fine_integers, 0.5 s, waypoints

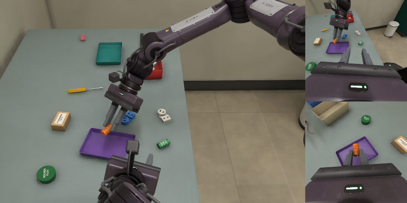R 536 -421 887, 54 47 -70, 66 -76 0, 20. L 473 -203 988, -30 -83 -46, -91 40 -13, 36. Camera 533 277 1606, -14 -73 -67, -98 19 0
53636,-42087,88693,-25009,-9354,-10559,1992,47270,-20297,98833,11034,-18574,8315,3591

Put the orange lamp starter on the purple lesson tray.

53966,-42589,88005,-25213,-9182,-10431,0,47257,-20211,98841,11017,-18562,8320,3591
